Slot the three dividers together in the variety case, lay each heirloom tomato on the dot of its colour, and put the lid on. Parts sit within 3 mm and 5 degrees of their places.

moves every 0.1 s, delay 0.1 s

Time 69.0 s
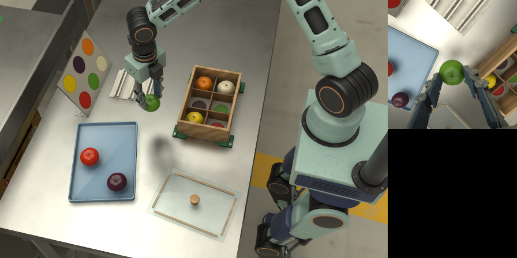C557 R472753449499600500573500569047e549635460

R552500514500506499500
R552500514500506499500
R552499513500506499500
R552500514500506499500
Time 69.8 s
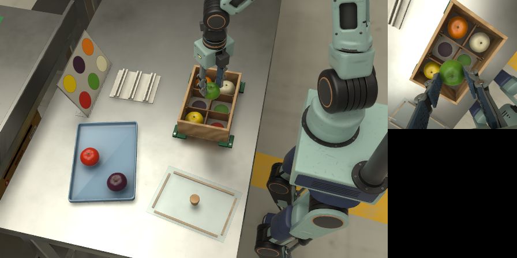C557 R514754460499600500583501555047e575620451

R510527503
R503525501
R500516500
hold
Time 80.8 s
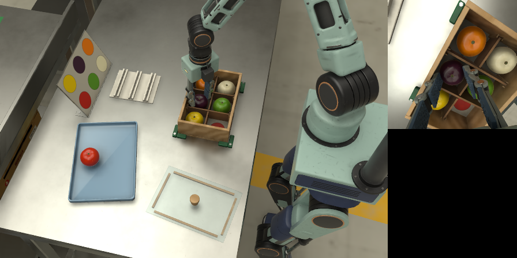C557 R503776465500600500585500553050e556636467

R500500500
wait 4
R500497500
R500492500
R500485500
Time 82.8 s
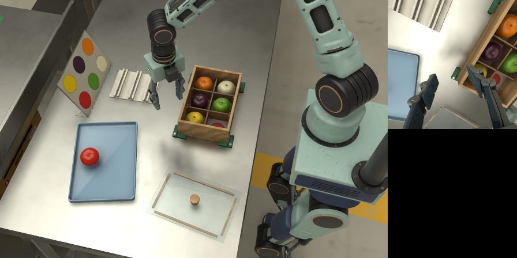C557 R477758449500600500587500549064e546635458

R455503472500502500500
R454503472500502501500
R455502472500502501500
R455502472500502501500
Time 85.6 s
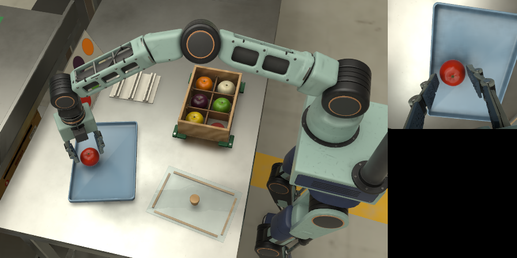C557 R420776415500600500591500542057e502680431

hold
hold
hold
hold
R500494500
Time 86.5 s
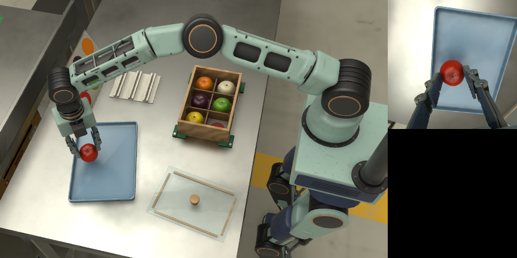C557 R421768415500600500591500542047e503676431

R524461507500498500500e521459517
R536471511500498500500e527456522
R545483513500498499500e532458524
R549493514500498499500
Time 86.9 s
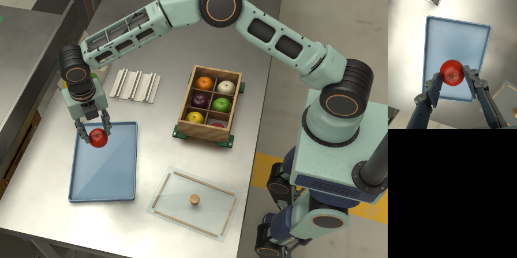C557 R433754419500600500590500544047e512659438

R549498515500498499500
R550500516500498499500
R550500515
R550499515499498499500
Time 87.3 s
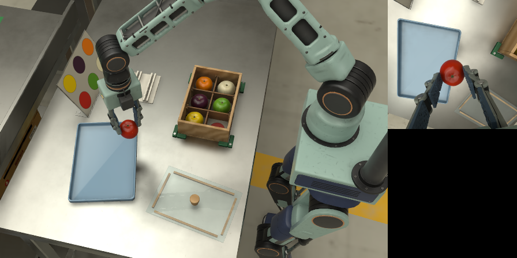C557 R457753426499600500589500547047e531640448

R550500515
R549500515500498499500
R550500515
R549499515500498499500
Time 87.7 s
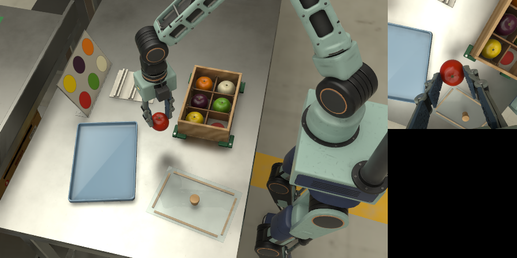C557 R476753432499600500587501549047e543632450

R550499516
R550499516500498499500
R549500515
R548502515500498499500
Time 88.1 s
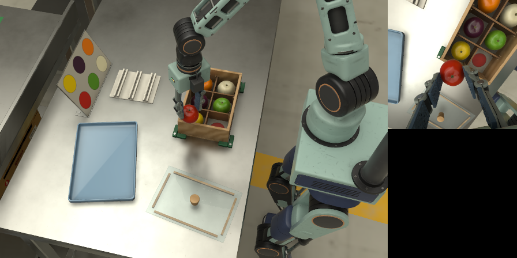C557 R498753438499600500586500551047e559623448

R545505514
R535514511500499499500
R522522507
R509526503
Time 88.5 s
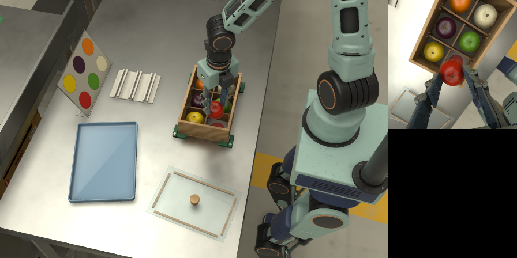C557 R515757444500600500585500553047e570618445

R502525501
R500516500
hold
hold
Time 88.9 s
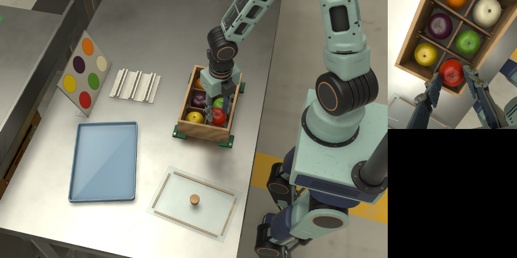C557 R516766444500600500585500553047e564622450

hold
R501503498
R501507497
R502513497
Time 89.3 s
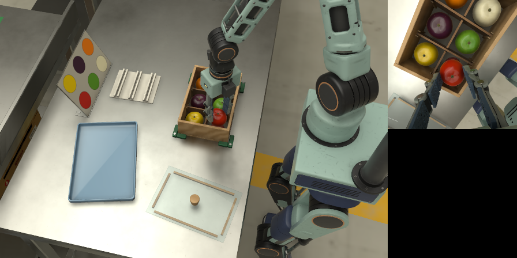C557 R517766444500600500585500553047e563622450

R501518497
R501517498
R501513499
R500509501
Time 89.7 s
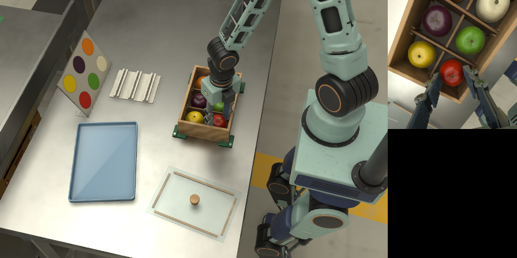C557 R517773443500600500585500553047e557625451

R500507501
hold
R499501500
hold
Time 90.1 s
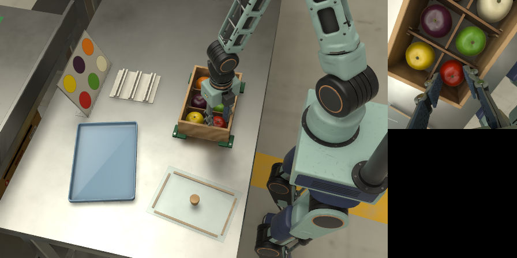C557 R517775443500600500585500553047e554627452

hold
R499501500500500500503
hold
hold
R500500500
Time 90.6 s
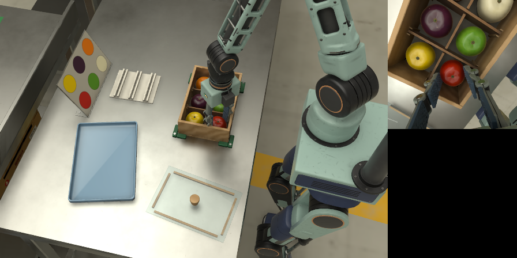C557 R517776443501600500585500553050e554627452

hold
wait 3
R500496500
R500492500
R501485500
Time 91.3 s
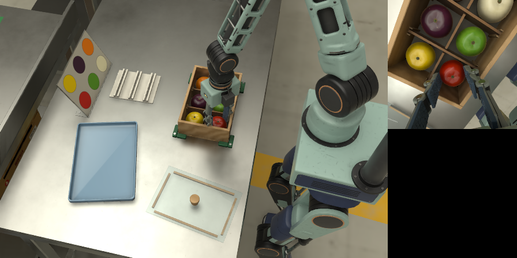C557 R517775443500600500585500553050e555627452

R501480500
R500474500
R499472499500499500503e526487491
R498473493500498501503e522487486
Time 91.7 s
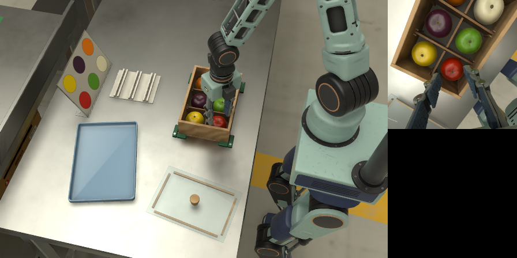C557 R517767443501600500585499553050e563622449

R495477484501497502503e515488480
R487486471503495503500
R479494460504493504500
R477499452504491504500
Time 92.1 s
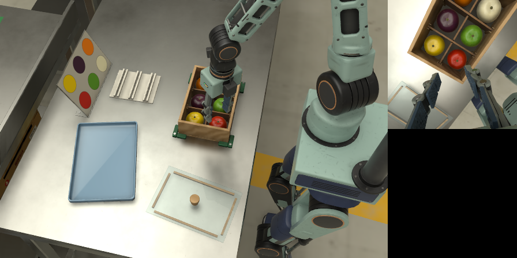C557 R513757434497600504581501558053e567617439

R480501450504491504500
R485502448504491505500
R490502448504491505500
R496502448504491505500
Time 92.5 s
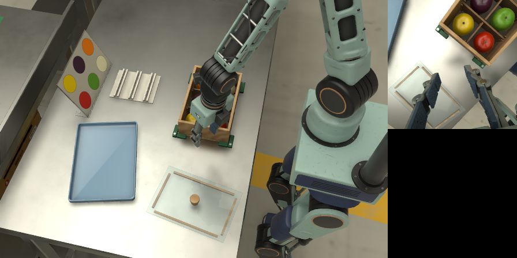C557 R505757412489599510573501569053e558617428

R499502450504491505500
R502502452505491505500
R502502455504491505500
R498508457504492504500e475511480
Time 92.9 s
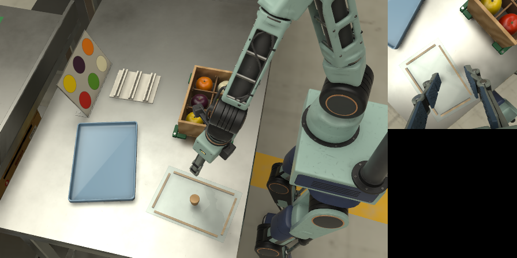C557 R505758393481597515564501577053e553618419

R494514464503493503500e467516482
R494518476502495502500e472515485
R498517489e480512489
R500510496e490506495
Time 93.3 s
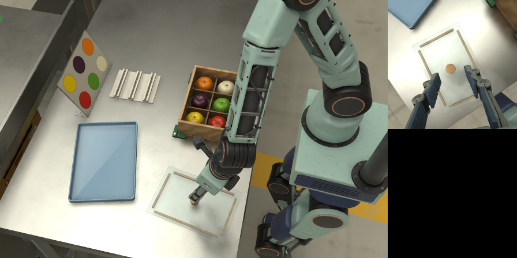C557 R503763378475595518556499583053e541624411

R500503499e498501499
Re501500501
hold
R500501501
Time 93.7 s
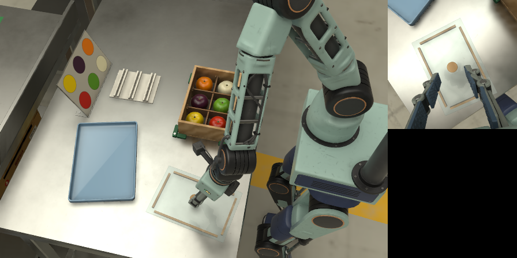C557 R503765377475595517555500583053e538625409

R498509502
R496518503
R494525503
R493527504
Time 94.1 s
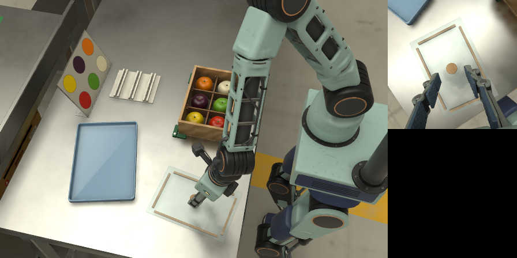C557 R502771378475595517555500583053e532630408

R494524505
R495519504
R497510502
R499503500
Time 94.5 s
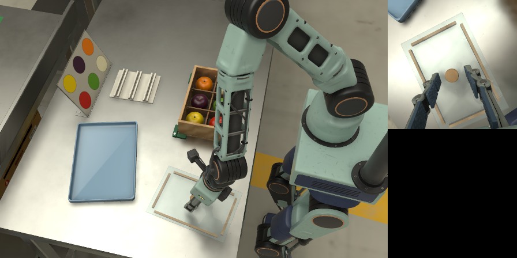C557 R499780379475595517555499583053e526635406

hold
R500499500500500500464
hold
R500500500
